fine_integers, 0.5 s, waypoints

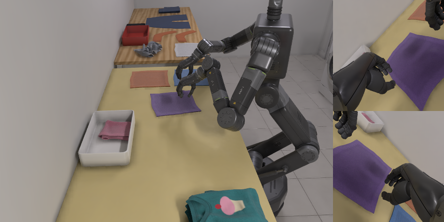R 445 -14 107, 13 5 -99, 83 55 13, 22, tips 15 28 125, 21 65 125, 4 65 125, -13 66 122, -27 68 110. L 381 175 108, 11 2 -99, -99 -13 -11, 22, tips 15 -28 125, 21 -66 125, 4 -66 126, -12 -66 122, -28 -68 109. Base. Camera 32 1433 823, 29 -80 -53, -94 -33 -3
44519,-1376,10722,14494,26838,1585,2238,1481,2800,12463,2109,6528,12527,415,6550,12544,-1268,6608,12192,-2745,6791,10952,38139,17510,10839,-22958,20141,-1123,2219,1497,-2841,12461,2074,-6567,12528,384,-6553,12552,-1250,-6595,12165,-2764,-6751,10909,0,0,0

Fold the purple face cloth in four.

48967,913,12115,14384,27645,413,2206,1493,2776,12477,2115,6557,12523,417,6547,12547,-1254,6588,12207,-2737,6797,10950,42153,18715,12133,-23256,20648,-356,2217,1498,-2793,12456,2074,-6557,12527,373,-6577,12563,-1247,-6601,12163,-2808,-6781,10932,0,0,-3
